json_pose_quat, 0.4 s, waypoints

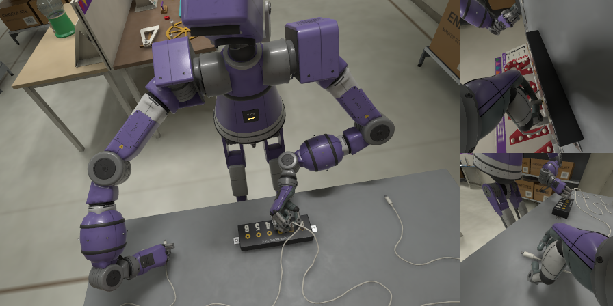R 354 -378 28, -45 -9 -89, -19 98 0, 16, tips 17 25 107, 17 69 108, 6 44 74, -10 40 66. L 363 71 51, 84 35 -41, -41 91 -7, 0, tips 17 -35 106, 19 -56 108, 6 -45 63, -10 -43 56. Base. Camera 736 -30 941, -64 -6 -77, 9 98 -15
{"right": {"position": [0.354, -0.378, 0.028], "rotation": [0.234, 0.090, -0.968, 0.023], "gripper": 0.016, "thumb": [0.017, 0.025, 0.107], "index": [0.017, 0.069, 0.108], "middle": [0.006, 0.044, 0.074], "ring": [-0.010, 0.040, 0.066]}, "left": {"position": [0.363, 0.071, 0.051], "rotation": [0.535, -0.195, 0.818, 0.084], "gripper": 0.000, "thumb": [0.017, -0.035, 0.106], "index": [0.019, -0.056, 0.108], "middle": [0.006, -0.045, 0.063], "ring": [-0.010, -0.043, 0.056]}, "base": [0.000, 0.000, 0.000]}

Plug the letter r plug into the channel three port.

{"right": {"position": [0.354, -0.377, 0.028], "thumb": [0.017, 0.026, 0.106], "index": [0.017, 0.068, 0.107], "middle": [0.006, 0.044, 0.073], "ring": [-0.010, 0.040, 0.065]}, "left": {"position": [0.360, 0.074, 0.037], "rotation": [0.533, -0.193, 0.820, 0.086], "thumb": [0.020, -0.054, 0.095], "index": [0.023, -0.038, 0.096], "middle": [0.006, -0.045, 0.062], "ring": [-0.010, -0.043, 0.055]}}
